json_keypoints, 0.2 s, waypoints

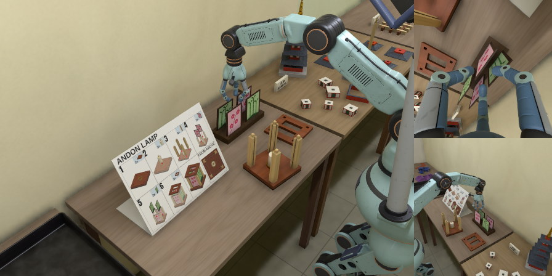R 621 46 200, -5 0 -100, 100 4 -5, 39, tips 0 -27 147, 24 14 147, -24 13 147. Base. Camera -212 1126 1104, 52 -57 -63, -75 -66 -2
{"arm": {"points": [626.1, 45.5, 319.5, 591.2, 44.4, 201.0, 649.8, 46.9, 198.2], "thumb": [0.0, -27.3, 146.8], "index": [23.8, 13.8, 146.6], "middle": [-23.6, 13.4, 146.5]}, "base": [0.0, 0.0, 0.000]}

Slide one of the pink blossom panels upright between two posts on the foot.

{"arm": {"points": [628.1, 45.2, 298.5, 593.8, 45.1, 179.8, 653.0, 45.4, 177.4], "thumb": [0.0, -27.5, 146.9], "index": [24.1, 13.9, 146.7], "middle": [-24.1, 13.6, 146.6]}, "base": [-0.1, 0.0, 0.000]}
